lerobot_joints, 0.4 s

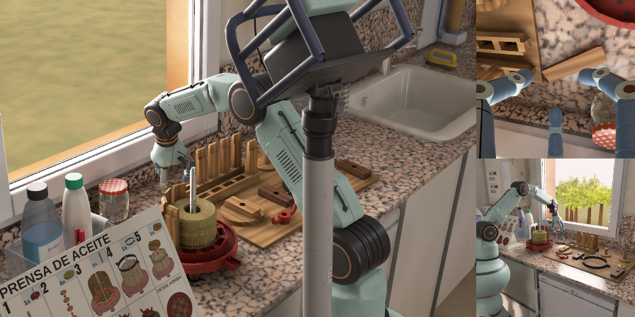R joints 6 37 76 -17 53 -52, 619 -124 129, 13 -26 -96, 58 81 -14, 60, tips 0 -38 147, 33 19 147, -33 19 147. Torso joints 306. Base. Camera -557 1100 1060, 55 -71 -45, -78 -63 4
{"j1.pos": 5.8, "j2.pos": 37.3, "j3.pos": 75.8, "j4.pos": -16.8, "j5.pos": 53.3, "j6.pos": -52.1, "grip.pos": 42, "thumb_x.pos": 0.0, "thumb_y.pos": -37.6, "thumb_z.pos": 147.0, "index_x.pos": 33.1, "index_y.pos": 19.3, "index_z.pos": 147.1, "middle_x.pos": -32.7, "middle_y.pos": 18.8, "middle_z.pos": 146.6, "t1.pos": 305.6, "forward.pos": 0.0, "left.pos": 0.0, "turn_left.pos": 0.0}

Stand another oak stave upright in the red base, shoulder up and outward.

{"j1.pos": 4.6, "j2.pos": 37.8, "j3.pos": 76.7, "j4.pos": -20.0, "j5.pos": 51.5, "j6.pos": -66.1, "grip.pos": 43, "thumb_x.pos": 0.0, "thumb_y.pos": -37.6, "thumb_z.pos": 147.0, "index_x.pos": 33.4, "index_y.pos": 19.4, "index_z.pos": 147.1, "middle_x.pos": -32.3, "middle_y.pos": 19.0, "middle_z.pos": 146.1, "t1.pos": 305.6, "forward.pos": 0.0, "left.pos": 0.0, "turn_left.pos": 0.0}
